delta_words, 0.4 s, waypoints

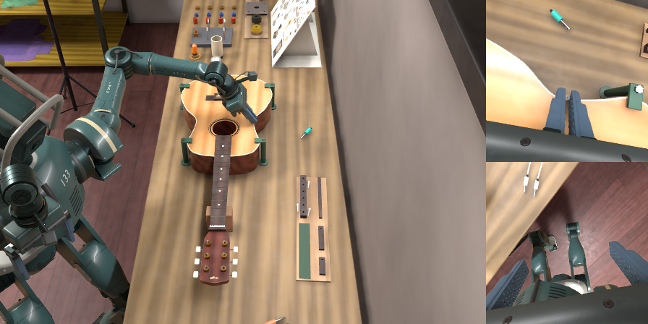R -428 980 752, 0 100 0, -61 0 -79, 110. L 6 1224 1479, 52 85 0, -2 2 -100, 7. Base. Camera 2132, -1 69 72, 100 2 0

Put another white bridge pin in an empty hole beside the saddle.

R left 1 L left 1 down 1 near 1 ccw 1 tipleft 19 close 1 B500500501
